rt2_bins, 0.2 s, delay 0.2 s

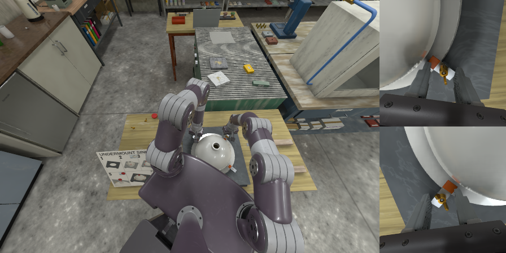R 494 40 77, 0 0 -100, -64 77 0, 43. L 354 229 76, 0 0 -100, -33 94 0, 43. Base. Head 34 60. Camera -2 39 941, 41 28 -87, 56 -83 0

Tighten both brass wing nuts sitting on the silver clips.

0 128 129 128 127 129 128 252 128 128 128 128 128 130 252 128 128 128 128 128
